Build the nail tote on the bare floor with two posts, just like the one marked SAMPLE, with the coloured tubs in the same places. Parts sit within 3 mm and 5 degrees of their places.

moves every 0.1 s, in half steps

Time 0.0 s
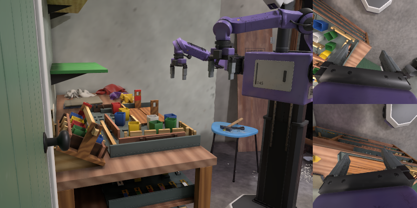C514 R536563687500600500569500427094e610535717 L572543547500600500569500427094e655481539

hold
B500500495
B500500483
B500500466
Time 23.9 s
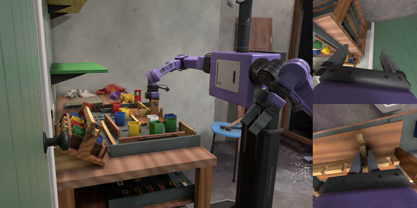C514 R495608640500600500534501406020e543536706 L575572458443582505492500400094e666577486

R500472500
R500440497
R499406486499506499500
R500390470498510496497
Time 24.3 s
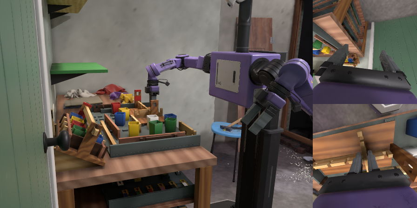C514 R495597638500600500532500405020e544535706 L575572458443582505492500400094e666577486

R497386449498518493507e462480477
R496392432495524490500e447476463
R495418412495530488500e433474449
R494446401494536486500
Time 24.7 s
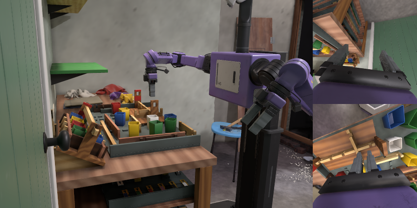C514 R494580626505600497517496402017e536531701 L575572458443582505492500400094e666577486

R495474391495540485500
R493486387492542485500
R493496387492542485500
R493500387491542486500e445490424
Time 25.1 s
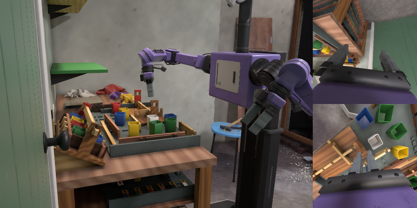C514 R493577606513599491491492401017e524526688 L575572458443582505492500400094e666577486

R493510387492542488500
R493518384491542486500
R493524384492542485500
R492526383492542485500e464506423
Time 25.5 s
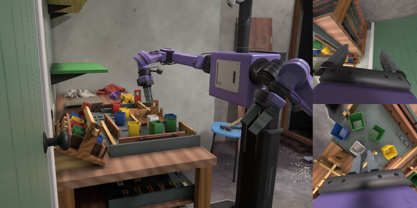C514 R491580586519597483465490407017e515525674 L575572458443582505492500400094e666577486

R492528386492542488500e468510421
R492530386491542486500e473516422
R490528384491542486500e478514422
R490528384491544486500e481518419
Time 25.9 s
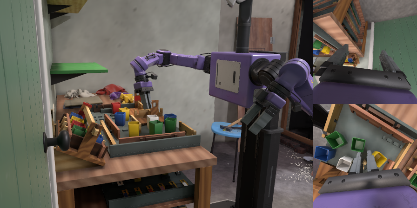C514 R490584568521594475444491418017e510526659 L575571458443582505492500400094e666577486

R490528384492544488500e485520417
R490530384492542488500e491520417
R490528384492542488500e495520412
R490528384491542486500e501522415
